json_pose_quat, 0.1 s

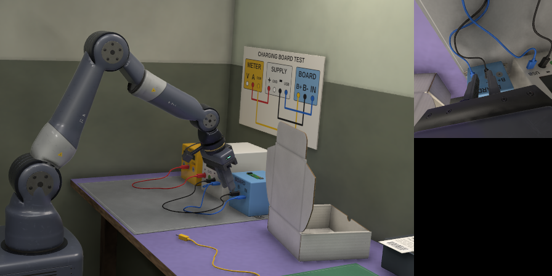R 620 -3 891, 43 3 -90, -9 100 0, 21. Base. Camera -301 -1530 1369, 47 86 -19, 88 -47 6
{"arm": {"position": [0.620, -0.003, 0.891], "rotation": [0.222, -0.042, 0.974, 0.008], "gripper": 0.021}, "base": [0.000, 0.000, 0.000]}

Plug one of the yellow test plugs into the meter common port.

{"arm": {"position": [0.591, -0.027, 0.898], "rotation": [0.218, -0.151, 0.964, 0.033], "gripper": 0.031}}
